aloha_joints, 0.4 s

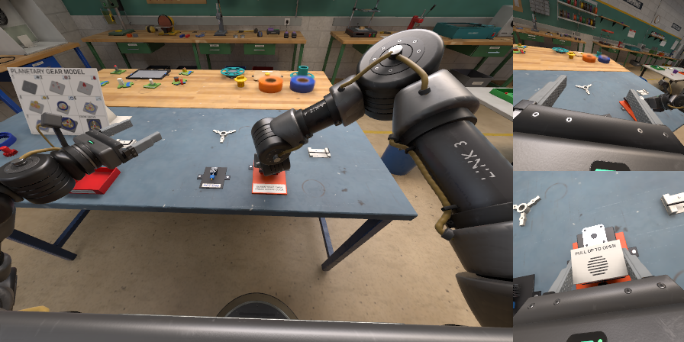R joints 109 -3 -124 104 -65 -33 18, 604 -37 60, 70 -1 -71, -1 -100 0, 78. L joints 14 51 20 140 -55 -20 -90, 511 322 257, 88 -46 -7, -46 -89 -1, 110. Torso joints 727. Base. Head 1 48. Camera 129 2 521, 68 2 -74, 3 -100 0
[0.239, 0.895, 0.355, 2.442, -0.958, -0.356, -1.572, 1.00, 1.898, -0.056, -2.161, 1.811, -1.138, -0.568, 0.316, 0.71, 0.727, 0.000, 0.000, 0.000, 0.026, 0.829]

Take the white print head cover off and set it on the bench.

[0.237, 0.895, 0.357, 2.443, -0.958, -0.355, -1.571, 1.00, 1.916, -0.046, -2.146, 1.824, -1.142, -0.555, 0.318, 0.61, 0.727, 0.000, 0.000, 0.000, 0.026, 0.829]
